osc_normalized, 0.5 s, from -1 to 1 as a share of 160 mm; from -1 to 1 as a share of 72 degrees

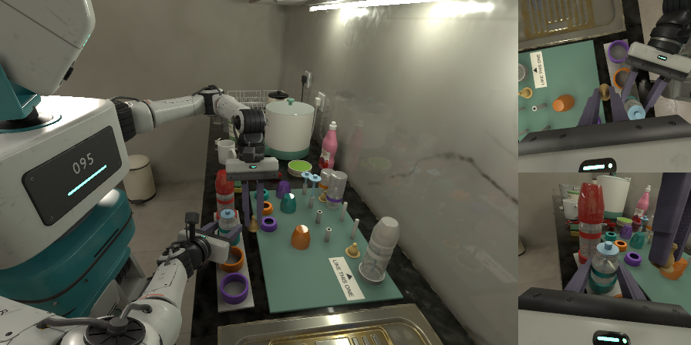R 351 208 57, 21 91 -37, 98 -22 0, 55. L 430 165 126, 8 -29 -95, -97 -24 -1, 21. Base. Camera 498 -359 589, -9 86 -51, 99 12 3

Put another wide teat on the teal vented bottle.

[0.000, 0.000, 0.000, 0.000, 0.000, 0.000, 0.30, -0.458, 0.263, 0.141, 0.001, 0.002, -0.235, 0.69, 0.000, 0.000, 0.000]
